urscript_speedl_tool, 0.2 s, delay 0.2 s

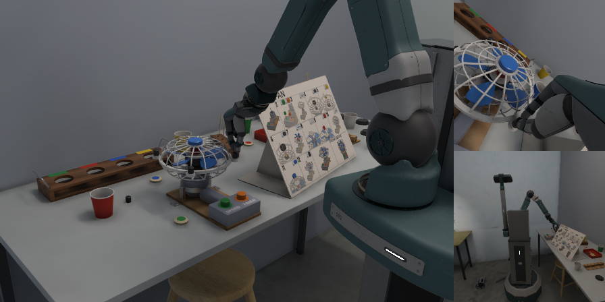R 30 429 1116, 0 100 0, -55 0 83, 0, tips 15 37 124, 16 54 126, 6 43 74. Base. Camera 580, 1 37 93, 100 -2 0

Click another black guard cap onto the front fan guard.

speedl(in_tool([0.001, -0.004, 0.044, -0.01, 0.02, -0.01]), a=5)
rq_move(255)
set_thumb([0.005, 0.033, -0.014])
set_index([0.009, -0.044, -0.018])
set_middle([0.000, 0.000, 0.000])
set_base([0.000, 0.000, 0.00])
